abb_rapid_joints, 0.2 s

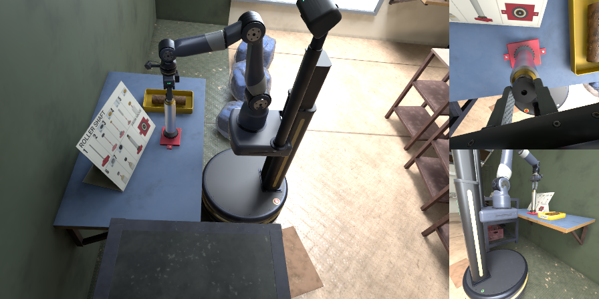R joints -6 20 82 0 78 1, 477 45 1011, 0 0 -100, 9 -100 0, 32. Torso joints 428. Base. Camera 402 1119 1938, -13 -63 -77, -99 7 11
MoveAbsJ [-6.0,20.2,82.0,0.3,77.9,1.1], vmax, fine, tool0;
g_MoveTo 32.3;
Set_torso [427.6];
Set_base [0.0,0.0,0.0];

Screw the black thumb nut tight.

MoveAbsJ [-6.3,20.5,81.7,0.0,78.4,29.3], vmax, fine, tool0;
g_MoveTo 0.1;
Set_base [0.1,0.0,0.0];
